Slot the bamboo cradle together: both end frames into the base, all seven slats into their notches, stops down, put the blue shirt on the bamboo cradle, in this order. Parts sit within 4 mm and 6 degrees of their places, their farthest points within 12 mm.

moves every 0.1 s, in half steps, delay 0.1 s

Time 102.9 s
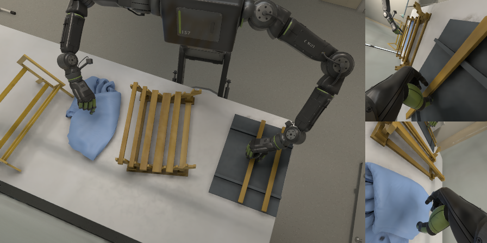C564 R388787414474591468578501438034t515513625i515580625m506543575r490540567l479539560e392714510 L569802359481591463593504463015t515474624i515432625m506456574r490459566l479460559e633711413

Lt500495500i500505500
L502498501t500496500i500506500
Lt500498500
Lt501495498i501506498m500500499r500500499
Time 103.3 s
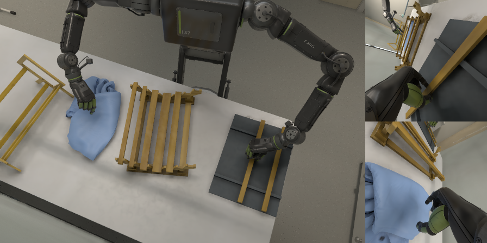C564 R388787414474591468578501438034t515513625i515580625m506543575r490540567l479539560e392714510 L569802359481591463593504463008t515470625i515437626m506456574r490459566l479460559e633711413

Lt501488496i502511495m500500497r500500497l500500498
Lt502482494i503516494
L500496500m500500497r500500497l501500497
L499488502m500500497r500500497
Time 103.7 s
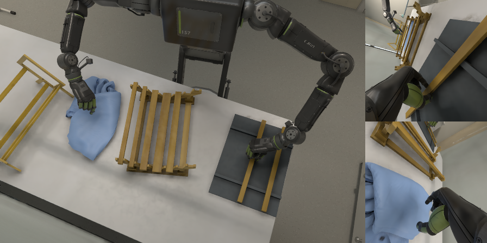C564 R388787414474591468578501438034t515513625i515580625m506543575r490540567l479539560e392714510 L570802359482591463593504463006t515469624i516439625m506456572r490459564l479460558e633711413

L495478504m500500497r500500497l501499498
L484462508m500500497r500500497l500500498
L471448515500498500500
L452440523500496500500m500500497r500500497l500500498
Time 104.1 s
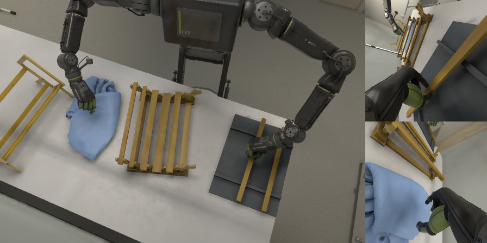C564 R388787414474591468578501438034t515513625i515580625m506543575r490540567l479539560e392714510 L568797360482591463593504463006t515469624i516439625m507456568r490460561l479460555e634709414

L434436530500494500500
L425440536500492503500m500500497r500499497l500499498e499472489
L419446536500490503500e493478482
L419454536502490501500m500499498l500499499e487486475
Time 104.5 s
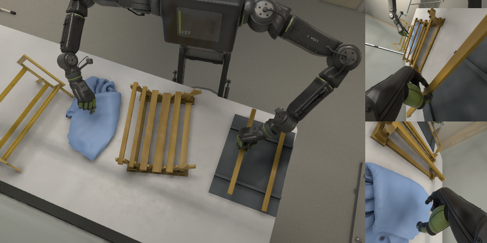C564 R388787414474591468578501438034t515513625i515580625m506543575r490540567l479539560e392714510 L555785366483591462594503467006t515469624i516439625m507456565r490459558l479460553e635702414

L422460539502490501500m500499498r499499499l500499499e482494471
L422466539502490501500e478516473
L418468541502488501500
L414474543500488500500r500498499
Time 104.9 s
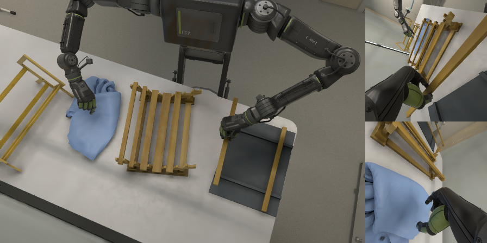C564 R387787414474591468578501438034t515513625i515580625m506543575r490540567l479539560e392714510 L537776374486591461597504474007t515469624i516439625m507455563r490458556l478458551e632702408

L410476542500488500500
L410482542500486500500
L409490543499486502500
L410506542499490502500
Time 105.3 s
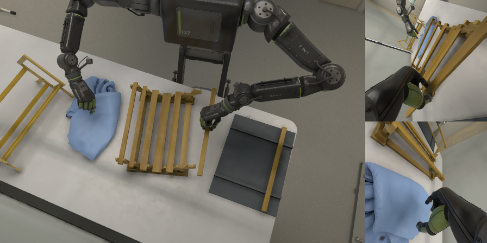C564 R387787414474591468578501438034t515513625i515580625m506543575r490540567l479539560e392714510 L518771382490591460599503484007t515469624i516439625m507455563r490457556l478458551e620713398

L416522541500492500500
L433538534500494500500e421560485
L456548524
L480544513
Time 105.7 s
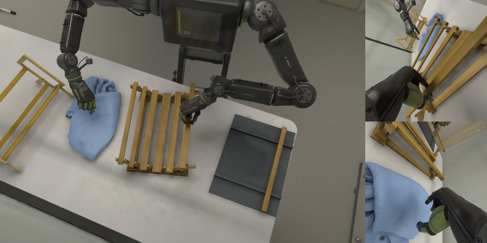C564 R387787414474591468578501438034t515513625i515580625m506543575r490540567l479539560e392714510 L499775390493591459599503490007t515469624i516439625m507455563r490457556l478458551e601728392

L495532506
L503518502
hold
L502500501
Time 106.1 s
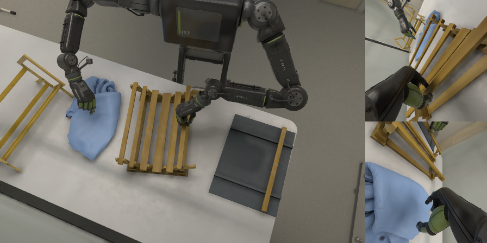C564 R387787414474591468578501438034t515513625i515580625m506543575r490540567l479539560e392714510 L496783392493591459599504490007t515469624i516439625m507455563r490457556l478458551e598733393

hold
hold
L503502502499498502500
L506512505496498502500
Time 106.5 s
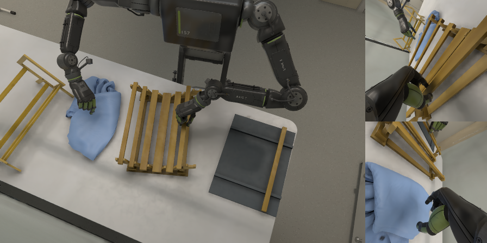C564 R387787414474591468578501438034t515513625i515580625m506543575r490540567l479539560e392714510 L496783392493591459599504490007t515469624i516439625m507455563r490457556l478458551e598734393

L506518505494498501500
L505520504496498502500
L503516500
L502508494
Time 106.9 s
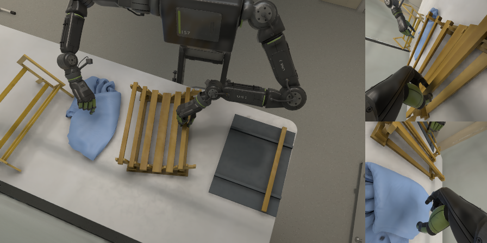C564 R387787414474591468578501438034t515513625i515580625m506543575r490540567l479539560e392714510 L496787392492589456600505492007t515469624i516439625m507455563r490457556l478458551e599737396

L500504493
L501504496
L502506501503500500500
L502506504t503485496i502515495
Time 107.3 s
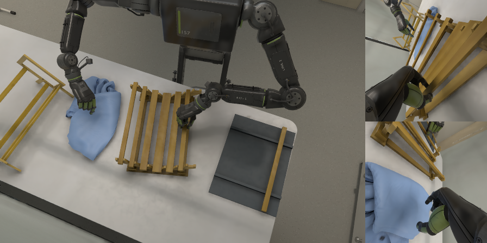C564 R387787414474591468578501438034t515513625i515580625m506543575r490540567l479539560e392714510 L496789391492589456600505492007t515469624i516439625m507455563r490457556l478458551e599737396

L502504504503500500500t502493498i501507498
Lt500501500i500499500
Lt500502500i500498500
Lt500503500i500497500
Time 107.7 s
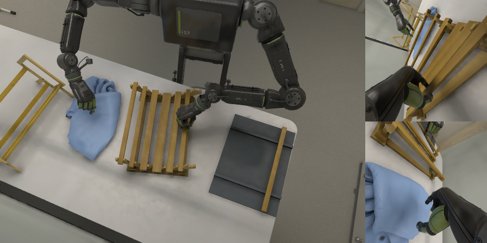C564 R387787414474591468578501438034t515513625i515580625m506543575r490540567l479539560e392714510 L496790392492590458600505492008t515469624i516438626m507455563r490457556l478458551e599737396

hold
hold
Li499498500m500501505r500502504l500502504
Lm500502507l500501503
Lt500501500m500501508r500502507l501502506
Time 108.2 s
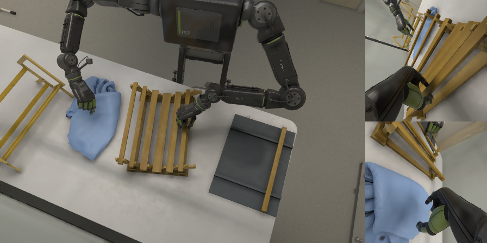C564 R387787414474591468578501438034t515513625i515580625m506543575r490540567l479539560e392714510 L496790392492590458600505492012t515472624i516435626m507455564r490457556l478459552e599737396

Lr500501504l501500503
Lm499500505r500500504l500500503
Lm499500502r500500502l500500502
Lm500500502r500500502
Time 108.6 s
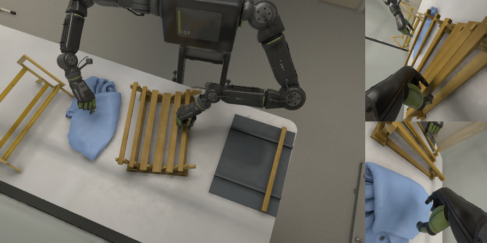C564 R387787414474591468578501438034t515513625i515580625m506543575r490540567l479539560e392714510 L496790392492590458600505492013t515473624i515433626m506457573r490459563l478460557e599737396

L504492501r500500502
L506484499t500501501i500499500l501500501
L518472493r500501501
L537464485500502500500t500501500
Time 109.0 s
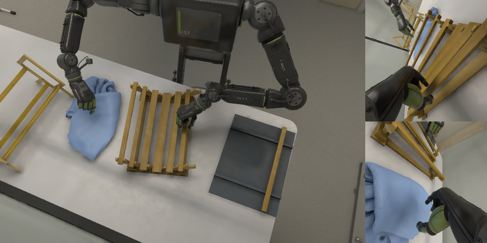C564 R387787414474591468578501438034t515513625i515580625m506543575r490540567l479539560e392714510 L497788392492590458600505492014t515474624i515433626m507457574r490459566l479461559e599737396

L561464474500504500500
L581472464500506500500
L592482459500508500500e582422518
L594488459500510500500e580416524
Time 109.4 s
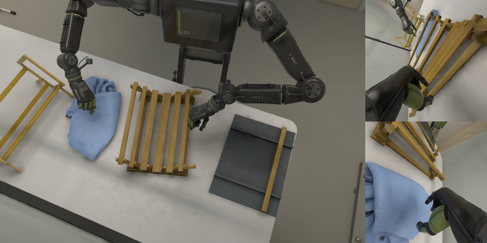C564 R387787414474591468578501438034t515513625i515580625m506543575r490540567l479539560e392714510 L511782385491590458599504488015t515474624i515432626m507457574r490460566l479460559e612726397

L597494459500510500500
L596500458500510500500
L584502463500508500500
L566502470500506500500
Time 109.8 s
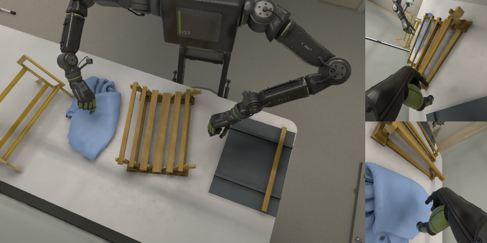C564 R387787414474591468578501438034t515513625i515580625m506543575r490540567l479539560e392714510 L532781376488590459598504481015t515474624i515432626m507457574r490460566l479460559e627708404

L555502474501506498500
L554504476501506498500
L554506476e515484519
L554506476500504500500e521506531
